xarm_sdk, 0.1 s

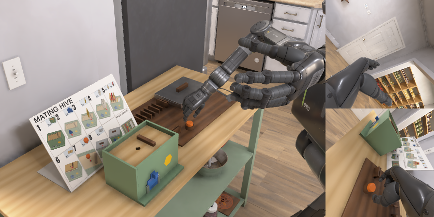R 386 -385 69, 20 -25 -95, 86 51 4, 26, tips 15 18 125, 15 75 125, 6 43 74, -10 40 66, -22 39 60. L 466 349 669, 93 -32 16, -34 -93 16, 96, tips 15 12 123, 21 -106 124, 4 -106 125, -13 -107 122, -28 -104 102. Camera 655 825 889, -10 -84 -53, -99 12 0
right.set_servo_cartesian([386.2, -385.3, 68.6, 177.3, 18.7, 120.0])
right.set_gripper_position(234)
right.move_thumb(15.0, 17.9, 124.5)
right.move_index(15.2, 75.4, 125.3)
right.move_middle(6.1, 43.2, 74.2)
right.move_ring(-9.6, 40.1, 65.8)
right.move_little(-21.5, 39.3, 59.7)
left.set_servo_cartesian([465.6, 348.6, 669.0, 46.0, -77.0, 114.4])
left.set_gripper_position(850)
left.move_thumb(15.0, 12.0, 123.1)
left.move_index(21.1, -105.6, 124.2)
left.move_middle(3.9, -106.2, 125.3)
left.move_ring(-12.6, -106.9, 121.5)
left.move_little(-28.1, -104.4, 102.2)

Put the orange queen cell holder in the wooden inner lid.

right.set_servo_cartesian([387.4, -384.6, 68.0, 177.3, 18.7, 120.0])
right.set_gripper_position(232)
right.move_thumb(15.4, 17.3, 124.8)
right.move_index(14.5, 75.6, 125.1)
right.move_middle(6.1, 43.2, 74.3)
right.move_ring(-9.6, 40.5, 66.0)
right.move_little(-21.0, 39.3, 59.6)
left.set_servo_cartesian([465.8, 348.7, 668.9, 46.3, -77.0, 114.0])
